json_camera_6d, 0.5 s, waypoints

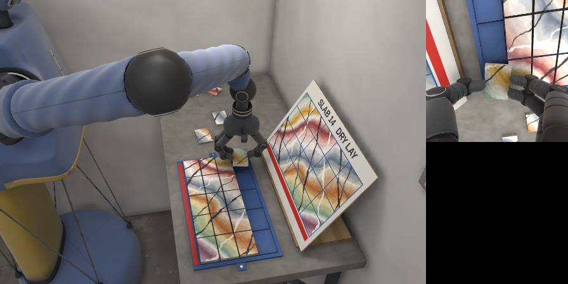R 89 46 1343, 1 74 67, -100 0 2, 41, tips 0 -32 159, 15 31 160, -15 31 160. Base. Camera 1810, -1 -75 -66
{"arm": {"position": [0.089, 0.046, 1.343], "rotation": [-0.013, 0.672, -0.740, -1.000, 0.002, 0.019], "gripper": 0.041, "thumb": [0.000, -0.032, 0.159], "index": [0.015, 0.031, 0.160], "middle": [-0.015, 0.031, 0.160]}, "base": [0.000, 0.000, 0.000]}

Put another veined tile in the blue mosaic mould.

{"arm": {"position": [0.088, 0.052, 1.351], "rotation": [0.165, 0.653, -0.739, -0.986, 0.117, -0.116], "gripper": 0.026, "thumb": [0.000, -0.024, 0.156], "index": [0.015, 0.025, 0.158], "middle": [-0.015, 0.025, 0.158]}, "base": [0.000, 0.000, 0.000]}
